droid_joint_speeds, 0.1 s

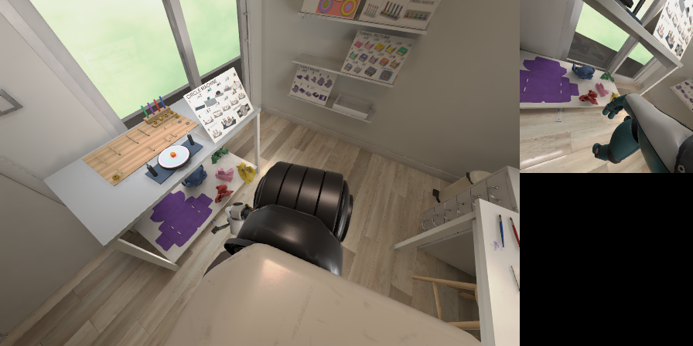R joints -9 17 65 150 30 -101, 316 -354 623, 13 -2 -99, 67 -74 10, 56, tips 15 11 124, 24 82 125, 7 83 126, -10 40 65, -22 39 59. Torso joints 455. Base. Head -67 53. Camera 18 -73 1549, 23 -55 -80, -92 -39 0

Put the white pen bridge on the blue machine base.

[-0.02, 0.06, -0.10, 0.36, 0.09, -0.24, 0.42, 0.000, 0.000, 0.000, 0.000, 0.000, 0.000, 0.000, 0.000, 0.000, 0.000, 0.000, 0.000, 0.000, 0.000, 0.000, 0.000, 0.000, 0.000, 0.00, 0.00, 0.00]
